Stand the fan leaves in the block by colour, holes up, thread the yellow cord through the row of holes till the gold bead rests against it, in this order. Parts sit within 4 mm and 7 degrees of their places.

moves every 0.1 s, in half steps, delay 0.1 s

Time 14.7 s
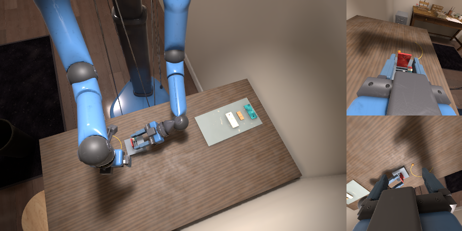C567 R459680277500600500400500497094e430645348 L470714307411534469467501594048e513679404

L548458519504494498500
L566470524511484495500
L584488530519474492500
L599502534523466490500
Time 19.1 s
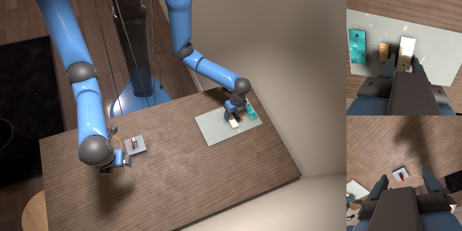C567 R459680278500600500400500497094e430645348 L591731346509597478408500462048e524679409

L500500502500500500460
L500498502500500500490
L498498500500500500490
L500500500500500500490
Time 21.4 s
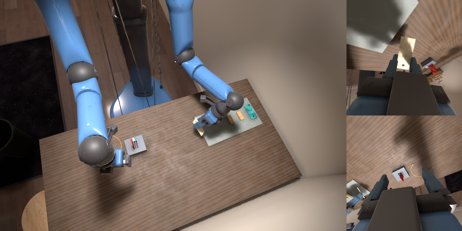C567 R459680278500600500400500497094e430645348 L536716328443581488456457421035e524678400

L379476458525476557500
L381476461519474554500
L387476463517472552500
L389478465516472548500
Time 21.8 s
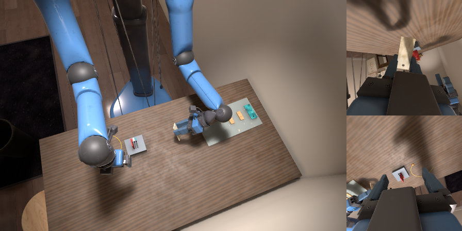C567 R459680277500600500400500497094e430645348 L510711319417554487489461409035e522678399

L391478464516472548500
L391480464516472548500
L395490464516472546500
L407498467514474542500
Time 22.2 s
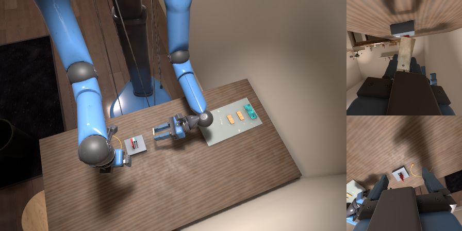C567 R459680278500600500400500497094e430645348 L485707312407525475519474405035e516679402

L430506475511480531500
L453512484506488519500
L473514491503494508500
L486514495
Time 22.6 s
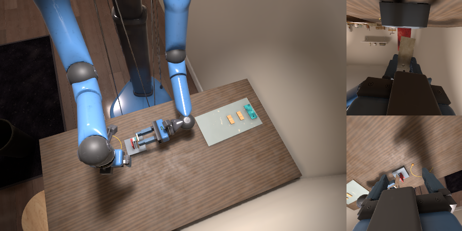C567 R458680278500600500400500497094e430645348 L471709307407509465534486407035e514679403

L494510497
L496506498
hold
hold
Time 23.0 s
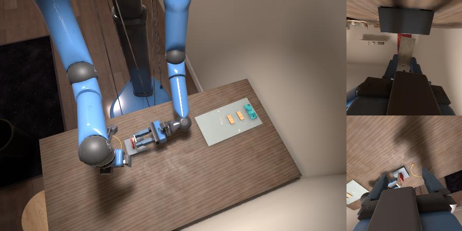C567 R459680278500600500400500497094e430645348 L470711306407509464534487407035e514679402

hold
L500502502
L500506500
L500510500
L500508502
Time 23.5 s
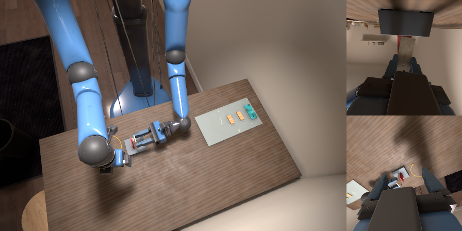C567 R459680278500600500400500497094e430645348 L470712306407509464534486407035e514679402

L500506504
L501504506
L501504510500500498500
L501504514
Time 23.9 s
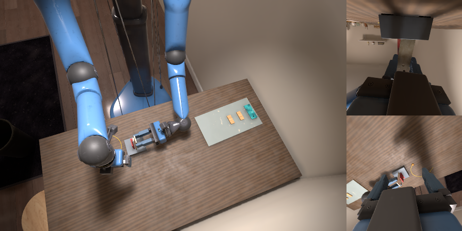C567 R459680278500600500400500497094e430645348 L470712307407508464535486407035e514679402

L503504514
L501502510
L499502508
L498502502504500498500
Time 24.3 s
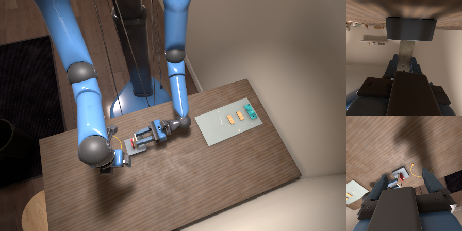C567 R458680278500600500400500497094e430645348 L470713309407509464534486407035e514679405

L496504498509500495500
L494508495513502493500
L495510493515502493500
L495512493515500491500
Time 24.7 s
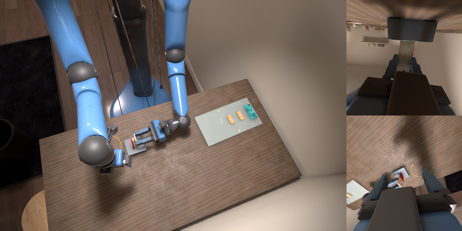C567 R459680278500600500400500497094e430645348 L469714308407514466533491406035e514679403

L493512493515500491500
L495512493515500493500
L496510496511500495500
L496508498506500497500
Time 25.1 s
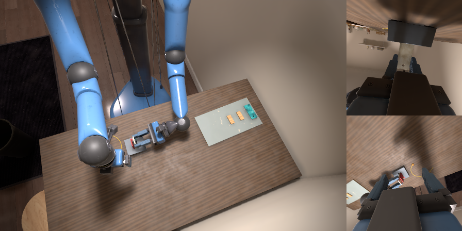C567 R459680278500600500400500497094e430645348 L469716307408523468533499405035e514679401

L498508498
L498508500
L500506500
hold
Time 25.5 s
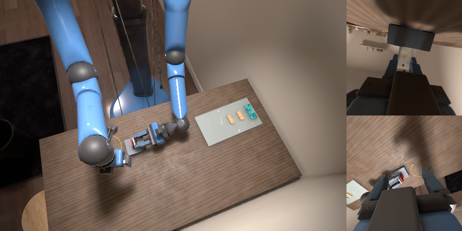C567 R459680278500600500400500497094e430645348 L468718307408525468533500405035e514679401

hold
L498500500500500498513
hold
hold
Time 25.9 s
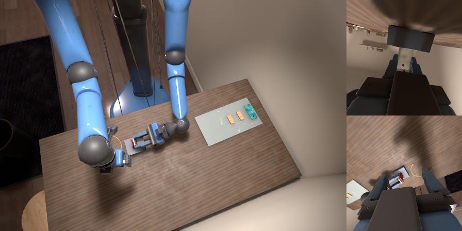C567 R459680278500600500400500497094e430645348 L468718307408525469532500405037e514679401

L500500500
hold
hold
L502498502
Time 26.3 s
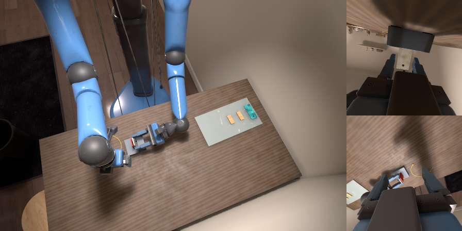C567 R459680278500600500400500497094e430645348 L468718307408525469533500405048e514679401

L506496503
L514490505
L523482508
L535472511500498500500
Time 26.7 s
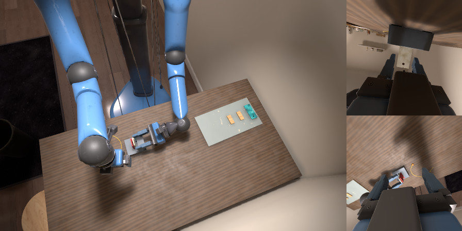C567 R459680278500600500400500497094e430645348 L470717307409525468533500405048e514679402

L547462516502496498500
L562464522510492497500
L582478526521484492500
L598492529529478489500
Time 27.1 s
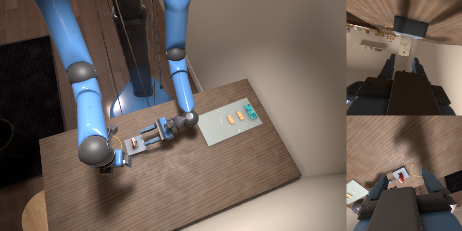C567 R459680278500600500400500497094e430645348 L483710311411529465538504407048e515680409

L610502530534474485500
L615510533536472483500
L617512533538470483500
L617512533538470483500
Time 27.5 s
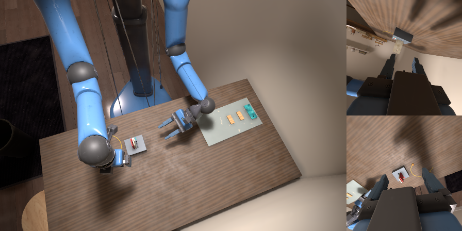C567 R459680278500600500400500497094e430645348 L507710318423549458557521420048e515680414

L617512533538470483500
L619512533540470484500
L621512534540470484500
L623510534540470482500
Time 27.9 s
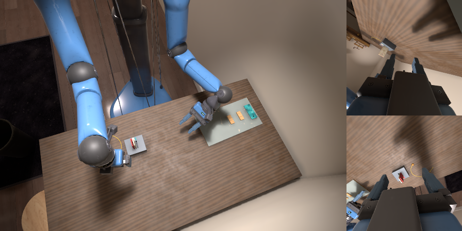C567 R458680278500600500400500497094e430645348 L533713326440569459576533444048e519680410

L621510534540470482500
L619512533538470482500
L619512533538470482500
L619510533538470483500
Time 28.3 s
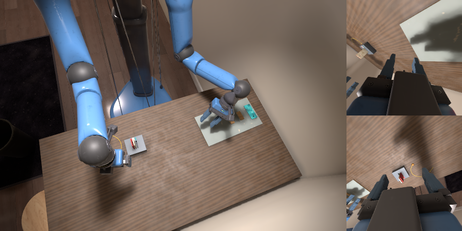C567 R459680278500600500400500497094e430645348 L560715333458586470590534473048e528678404

L619510533538470483500
L619510533540470482500
L620510531540472482500
L620510531538472482500
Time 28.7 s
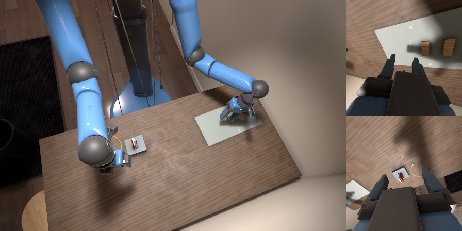C567 R459680278500600500400500497094e430645348 L586718340475596489596526504048e541672395

L619508533538470482500
L615508533536472481500
L608510530534474483500
L586512524527478487500
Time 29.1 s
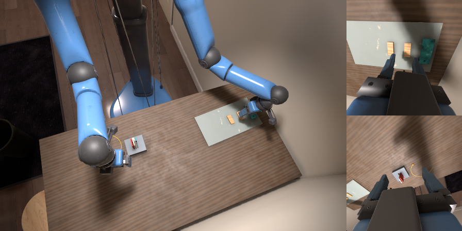C567 R459680278500600500400500497094e430645348 L611720347487598511595510530048e556662387

L555512515519488492500
L525514508511494495500
L508514503
L502512500
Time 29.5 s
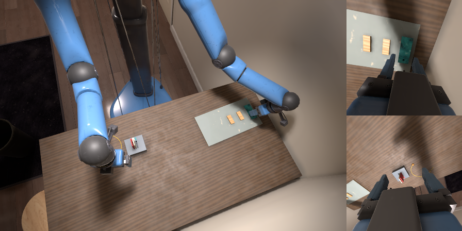C567 R459680278500600500400500497094e430645348 L622723351490597523592501539048e563656383

L500508500
L500506500
hold
hold
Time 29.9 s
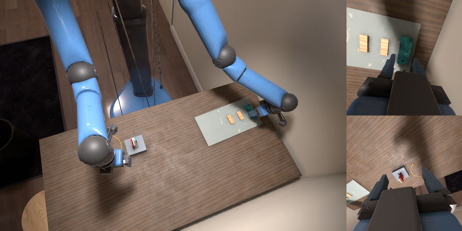C567 R459680278500600500400500497094e430645348 L622725351490597522592500539048e563656383

hold
L498504502
L498510502
L498516502498500498500
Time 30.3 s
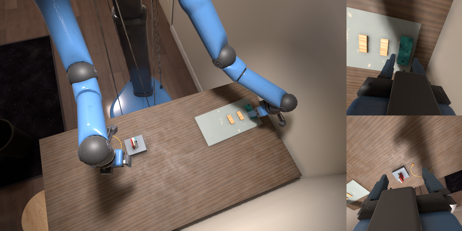C567 R459680278500600500400500497094e430645348 L621726351490597522592500539048e563656383

L500520500
L498520502
L500516502
L500512502
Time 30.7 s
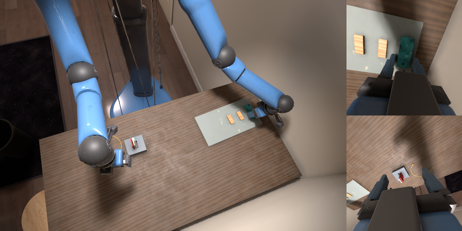C567 R459680278500600500400500497094e430645348 L621731351491597522592500539048e563656383

L500506500
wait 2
L500500500500500500460
L500500500500500500460
L500500500500500500460
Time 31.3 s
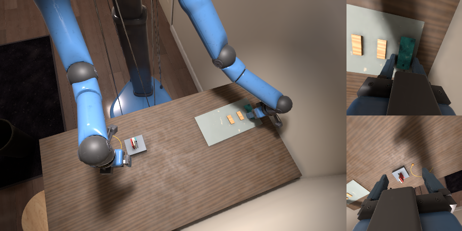C567 R459680278500600500400500497094e430645348 L621732351491597522592500539048e563656383

hold
L500498502500500500464
hold
hold
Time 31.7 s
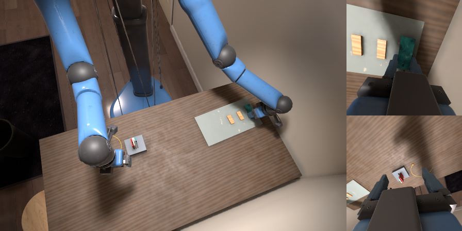C567 R459680278500600500400500497094e430645348 L621732351491597522592500539035e563656383

L500500500
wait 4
L500492500
L496484500
L484476496494504501500
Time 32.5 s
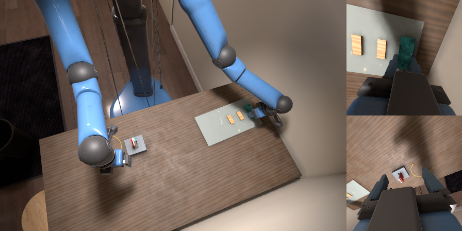C567 R459680278500600500400500497094e430645348 L621731351491597522592500539035e562657383

L469470491487508505500
L437472482479516508500
L410474475471522511500
L392478470464526515500
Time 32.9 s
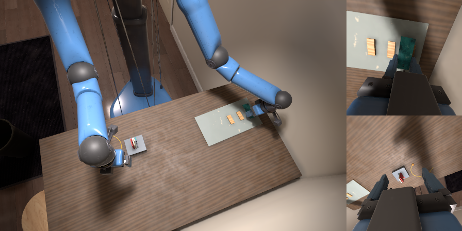C567 R459680278500600500400500497094e430645348 L611725348489599510595508530035e551667390

L385480467460528516500
L383484467458530516500
L385484465458530516500
L383482465458530518500
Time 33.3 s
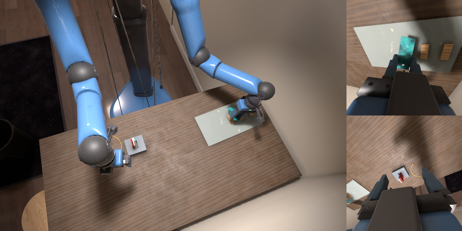C567 R458680278500600500400500497094e430645348 L586720341478596485597523504035e535675400

L379482464458530518500
L377482462456530518500
L379484462456530518500
L379484462456530518500
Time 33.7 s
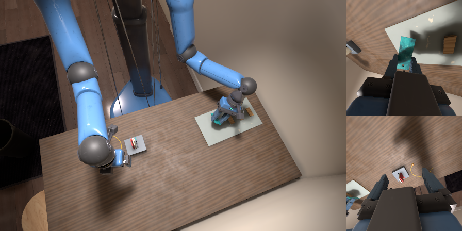C567 R459680278500600500400500497094e430645348 L560717333461584463591531474035e523679408

L379484464456530516500
L379486464456530516500
L379488464456530518500
L379488464456530518500
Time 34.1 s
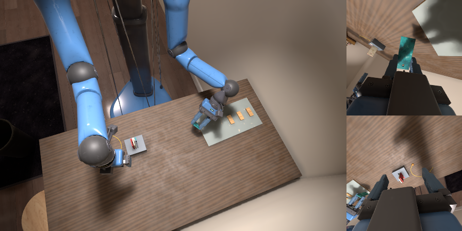C567 R459680278500600500400500497094e430645348 L534713325442564450578528444035e515680415

L379488464456530516500
L381488465456530516500
L383488465458530518500
L389488465460528516500
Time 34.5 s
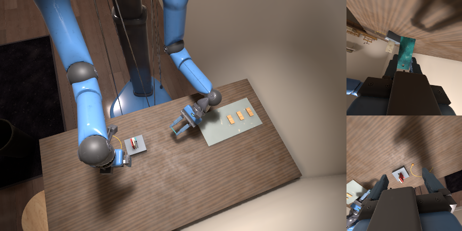C567 R459680278500600500400500497094e430645348 L507711318423540449559514421035e513680416

L393488466460526514500
L395490468462526515500
L400492470465524513500
L422498477473518509500
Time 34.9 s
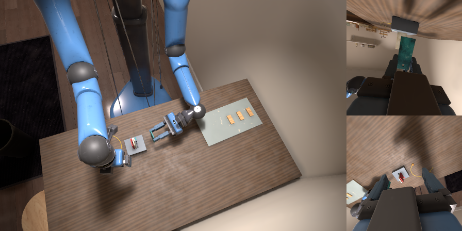C567 R459680278500600500400500497094e430645348 L483708311410517459541495409035e514680408

L447504485483512506500
L469508491492506503500
L484510495
L492510497
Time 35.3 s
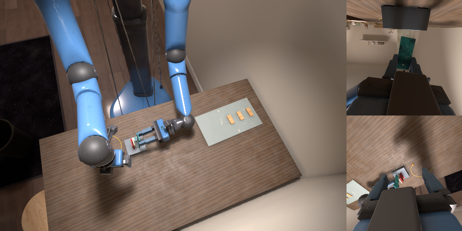C567 R458680277500600500400500497094e430645348 L473709308407509464534486407035e514679403

L494506497
hold
hold
hold
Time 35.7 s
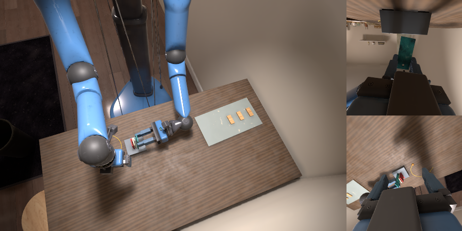C567 R459680278500600500400500497094e430645348 L472711307407509464534486407035e514679403

L500502502
L500508502500500502500
L500510500
L500508500
L500506502
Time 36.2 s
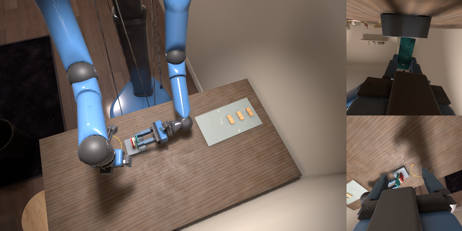C567 R459680278500600500400500497094e430645348 L472712307407508464534486407035e515679402

L499502506
L501504510
L501504512
L503500512
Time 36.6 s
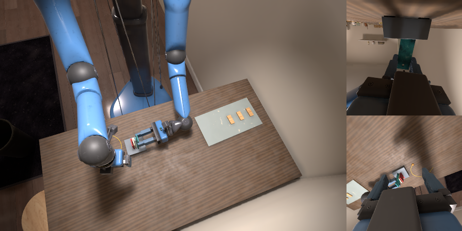C567 R459680278500600500400500497094e430645348 L472713309407508464535486407035e514679403

L501500512
L499502510
L498504502504500498500
L496506498508500497500
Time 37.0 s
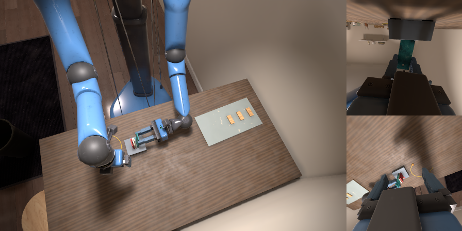C567 R458680278500600500400500497094e430645348 L472713310407508464535486407035e514679405

L494508495513502493500
L492508495515502491500
L492508495515502493500
L494510495513502493500
